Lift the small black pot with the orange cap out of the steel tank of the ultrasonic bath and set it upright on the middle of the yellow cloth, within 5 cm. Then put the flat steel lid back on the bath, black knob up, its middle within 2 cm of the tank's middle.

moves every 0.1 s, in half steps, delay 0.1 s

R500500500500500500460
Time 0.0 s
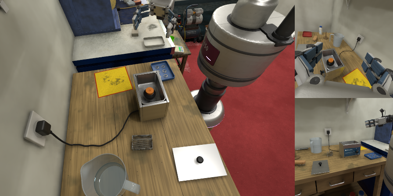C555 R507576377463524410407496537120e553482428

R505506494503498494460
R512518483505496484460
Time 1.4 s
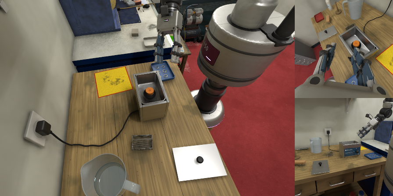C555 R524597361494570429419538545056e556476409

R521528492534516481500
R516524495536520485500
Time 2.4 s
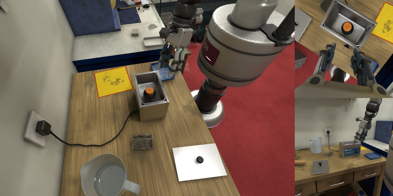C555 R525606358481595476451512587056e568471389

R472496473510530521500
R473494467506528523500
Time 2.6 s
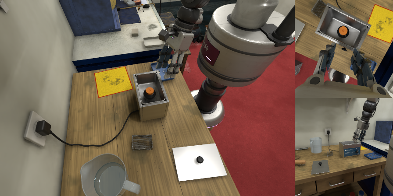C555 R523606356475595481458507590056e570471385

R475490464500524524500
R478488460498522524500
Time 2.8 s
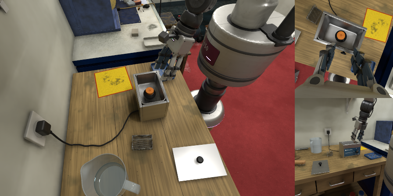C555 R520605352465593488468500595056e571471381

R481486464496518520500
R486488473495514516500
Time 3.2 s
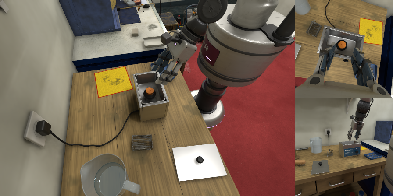C555 R517603346452587490479500598056e573472375

hold
R500500500500500500500
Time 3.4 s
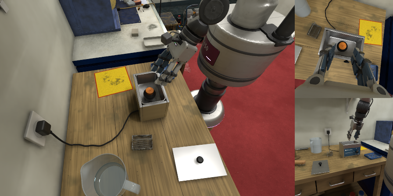C555 R516603345451587490480500598056e574473374

hold
R498502500
R494508497500500504500
R486520495499500506500
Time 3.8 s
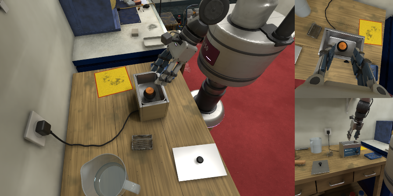C555 R516603345451587490480500598056e574473374

R479536492
R469550489500500504500
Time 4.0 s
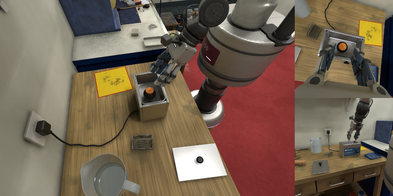C555 R515605345449586490480500598056e572474373

R463560491
R463560493
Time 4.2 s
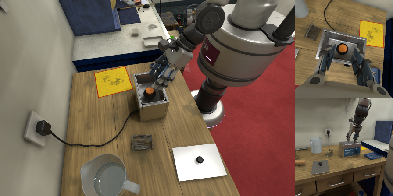C555 R513609344448585490480500598056e568478370

R468550493
R478534496498500500460
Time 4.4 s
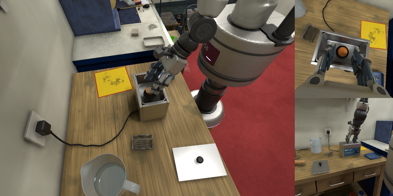C555 R509615343448585490480499598056e564483367

R488518497498498500460
R496506500500498500460
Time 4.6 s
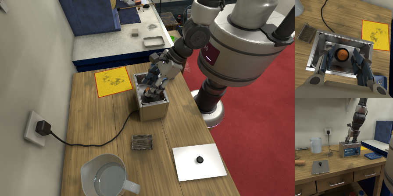C555 R507618343448585490480499598056e561487366

R500502500500500500460
R500500500500500500460
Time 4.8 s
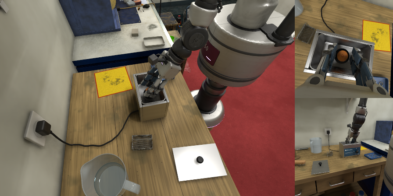C555 R506620343448585489479500598043e560488366

R500500500500500500465
hold
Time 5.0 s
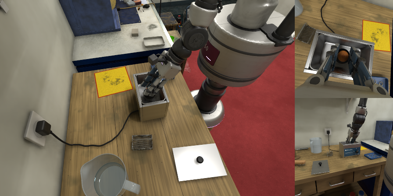C555 R506620343448585489480500598033e560488366

hold
hold
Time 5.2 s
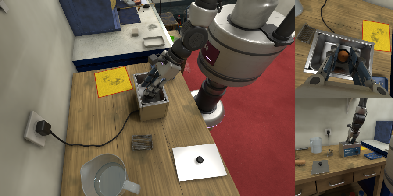C555 R506620343448585489480500598033e560487366

R500474500
R500444500
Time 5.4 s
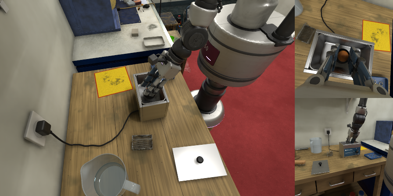C555 R506620343448585489480500598033e560487366

R500412500
R502406500
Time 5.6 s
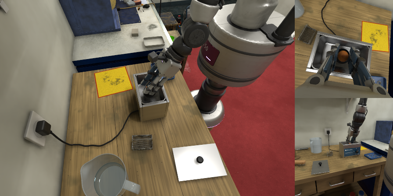C555 R506615343448585489480500598033e562484368

R500420498
R500444498
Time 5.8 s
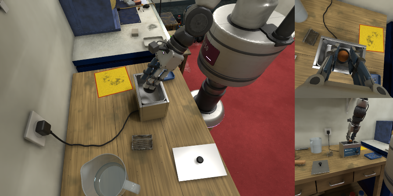C555 R506606343448585489480500598033e567478372

R500472500
hold
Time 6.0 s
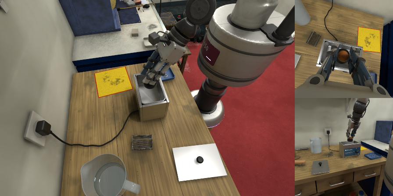C555 R506600343448585489480500598033e571474375

hold
hold
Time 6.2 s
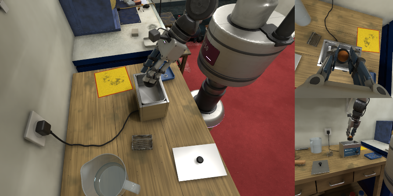C555 R506599343448585489480500598033e572473375

hold
R476500518500506500500
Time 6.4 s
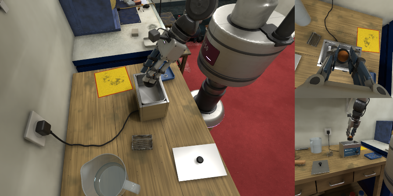C555 R506599343448585489480500598033e572473375

R450500538500512500500
R422500559500520500500
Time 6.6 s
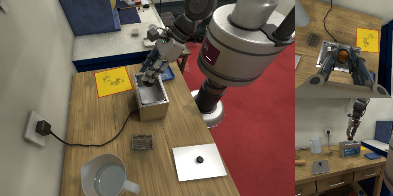C555 R505599343448585490480500598033e571474376

R409502572500524500500
R401506575500526502500
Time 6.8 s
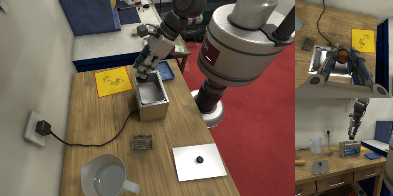C555 R496599350448585494488500599033e568475378

R401510577500526502500
R403520575500524500500
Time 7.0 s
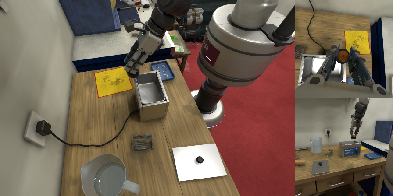C555 R487600358447585498497500600033e563477380

R405530574502524500500
R409546570502524500500
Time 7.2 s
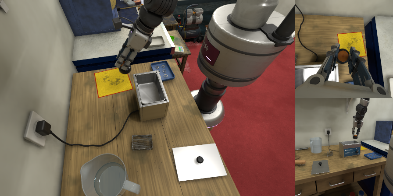C555 R477602365448585502505500600033e557480383

R416560563502526502500
R427576556500526502500
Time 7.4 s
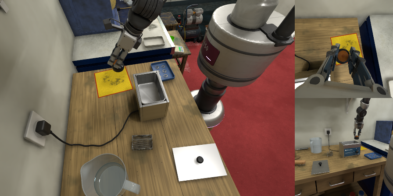C555 R469607372448585507513500599033e551486385

R440590545500524502500
R457604532500524502500
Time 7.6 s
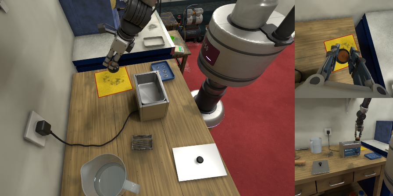C555 R462614377449585511521500598033e545493385

R472606520500522502500
R487586507500516502500
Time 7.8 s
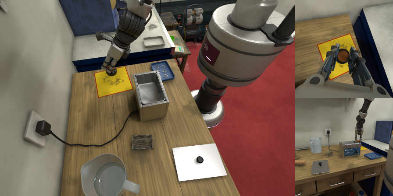C555 R458624380449585515529500596033e539502385

R496560502500510500500
R502534498500504500500
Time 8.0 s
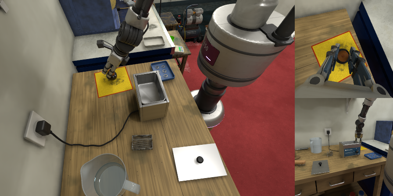C555 R457632381450585518534500594033e535510384

R502522498
R500512498
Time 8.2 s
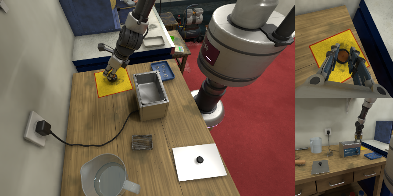C555 R457635381450585518535500594033e534513383

R500506498500500500523
hold
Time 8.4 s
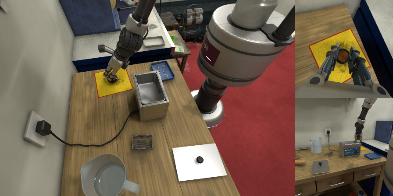C555 R457636381450585518535500594033e533514383

hold
hold
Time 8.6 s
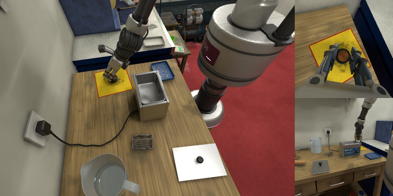C555 R457636380450585518535500594045e533514383

hold
hold
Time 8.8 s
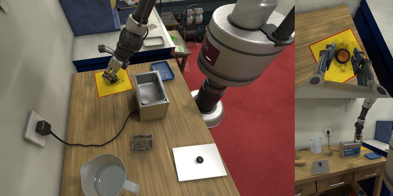C555 R457637380450585518535500594056e533514383

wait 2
R504472498
R511442493
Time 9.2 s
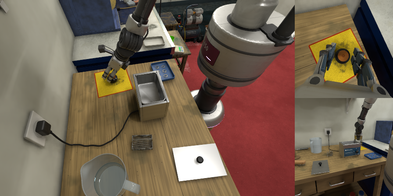C555 R457636380450585518535500594056e533514383

R526414476502498504500
R544406460503494506500
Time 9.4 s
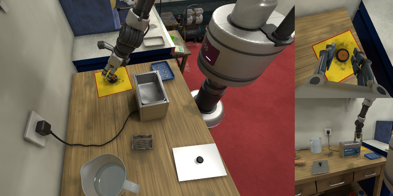C555 R458630380450585518535500594056e535510383

R558408441503492506500
R566416434504490504492
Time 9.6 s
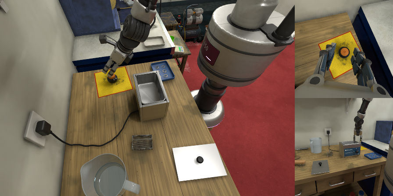C555 R463621375447583518532500595056e540502381

R575430427504486504500
R582442421504484504500
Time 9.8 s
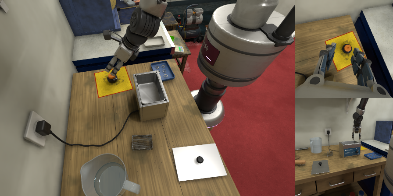C555 R469613369446582517529500596054e546495379

R586458416504482504500
R588468412504480502500
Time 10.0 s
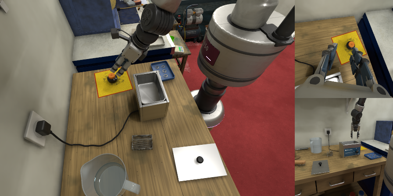C555 R477607361443581515524499597048e552489376

R589480410504478502500
R591490410504478502500
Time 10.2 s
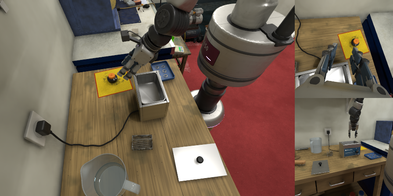C555 R486604353441580512517498598048e558485372

R591498408504476502500
R591500408502476504500
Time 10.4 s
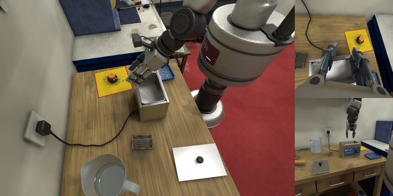C555 R494604344440579509510497599048e564483368

R591500410502476504500
R591502410502476504500
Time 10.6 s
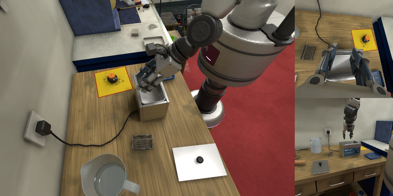C555 R503604335438578504502496600048e569482363

R591502408500474504500
R591506410497474506500
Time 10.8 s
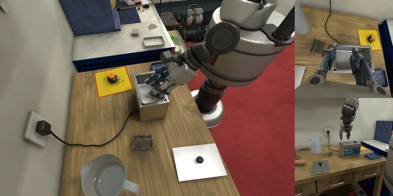C555 R512604327436577500494495600048e574482359

R591510410497474506500
R591516410497474506500
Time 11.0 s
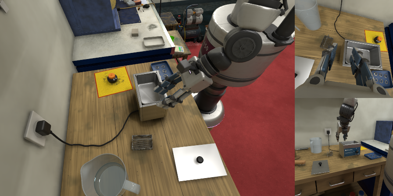C555 R518604320435576495488496599048e580482355

R589524410497474506500
R588532412495476506500
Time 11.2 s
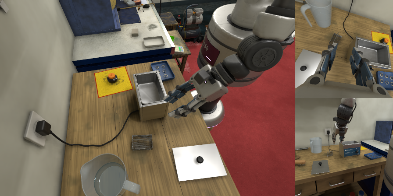C555 R527605312434575489480496598048e585483351

R584540415496478504500
R584548415496478504500
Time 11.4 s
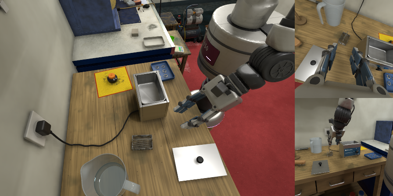C555 R537609301434573482470497595048e589486346

R580556419494478503500
R577562425494480503500
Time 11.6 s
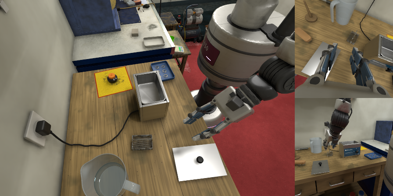C555 R545614293434572477464497593048e594491340

R562556437494484503500
R546544454496490502500
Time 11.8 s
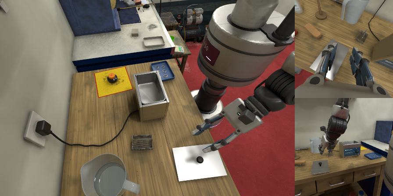C555 R552620286435570471458498591048e598496335

R524524476496494500500
R509508491
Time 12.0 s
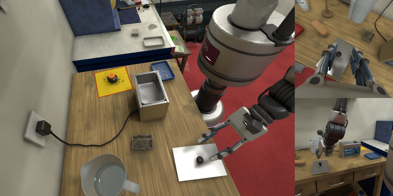C555 R556623283435569469456499590048e601502332

hold
hold
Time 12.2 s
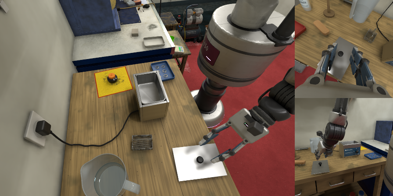C555 R557624281436569467455500589048e602503331

hold
hold
R491520493
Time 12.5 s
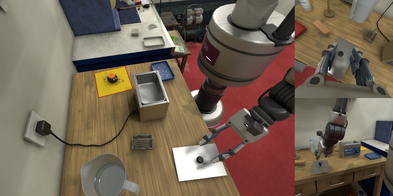C555 R557624281436569467455500589048e602502331

R481542486
R474562482
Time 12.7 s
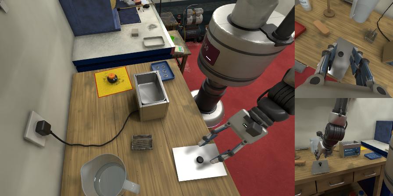C555 R556626281436569467455500589048e602503331

R472564479
R477554484
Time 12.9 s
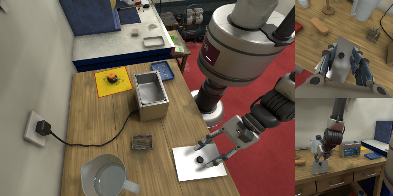C555 R554630279436570467455500589048e600509328

R485540491500498500460
R494520495500498500460
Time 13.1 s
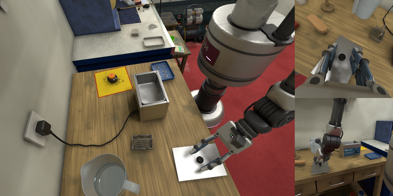C555 R551637277436570468455500589048e598514326

R498508498500500500460
R500502500500500500460
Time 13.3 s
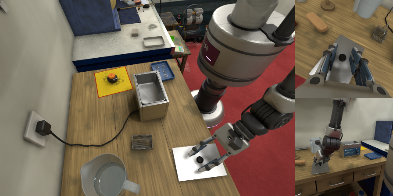C555 R551639277436570467454500589045e597517325

R500502500500500500462
hold
